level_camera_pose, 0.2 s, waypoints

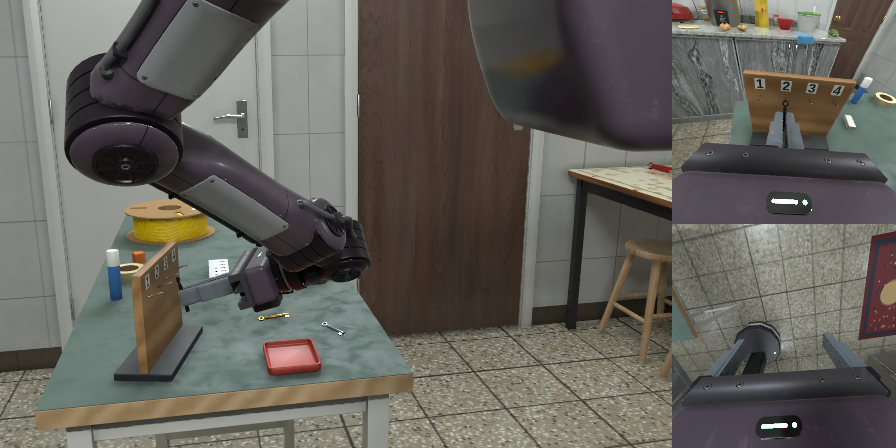R 521 45 971, 0 100 0, 99 0 12, 110. L -193 303 831, -95 30 5, 5 0 100, 4. Camera 397, 0 24 97, 100 1 0
R630511493500600500599500512110 L452576458405530505505500600004

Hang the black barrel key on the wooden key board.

L451576458405530505505500600000
